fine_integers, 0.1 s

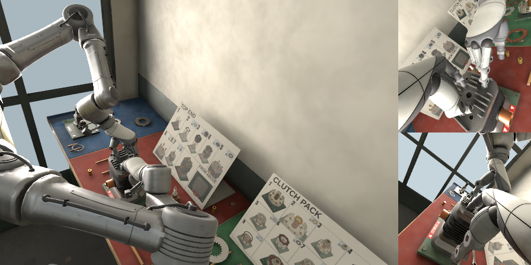R 431 -79 1021, 0 35 -94, 0 94 35, 71, tips 9 -10 133, 17 106 135, 7 47 80, -11 44 71. L 458 10 1048, 0 0 -100, -81 58 0, 25, tips 14 -22 134, 17 -79 135, 7 -48 68, -11 -47 60. Base. Camera 155 -748 1757, 53 62 -58, 80 -59 11
43086,-7925,102079,30,-30908,-5502,7068,874,-1016,13296,1675,10614,13525,714,4728,7994,-1058,4358,7132,45807,1006,104782,14397,-27904,-42,2525,1392,-2226,13404,1747,-7898,13533,668,-4844,6779,-1070,-4680,6015,0,0,0

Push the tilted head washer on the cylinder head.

43029,-7812,102001,29,-30918,-5456,6964,854,-949,13305,1674,10348,13627,712,4729,8004,-1056,4358,7141,45811,1008,105014,14356,-27924,-41,1025,1694,-4534,12804,1971,-5512,12893,668,-4796,6816,-1068,-4619,6026,5,-1,-2
